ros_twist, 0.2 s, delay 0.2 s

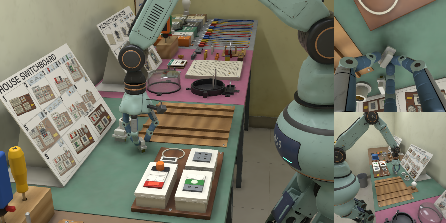R 461 -133 35, 1 -1 -100, 98 21 1, 16, tips 0 -28 147, 9 5 146, -8 5 147. Base. Camera 613 1020 611, -19 -90 -39, -98 22 -3

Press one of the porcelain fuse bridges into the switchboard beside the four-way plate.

twist: {linear: {x: 0.000, y: 0.000, z: 0.000}, angular: {x: 0.00, y: 0.00, z: 0.00}}
gripper: {position: 0.009}
thumb: {thumb_x: 0.000, thumb_y: 0.055, thumb_z: 0.000}
index: {index_x: 0.000, index_y: 0.000, index_z: 0.000}
middle: {middle_x: 0.000, middle_y: 0.000, middle_z: 0.000}
cmd_vel: {linear: {x: 0.000, y: 0.000}, angular: {z: 0.00}}
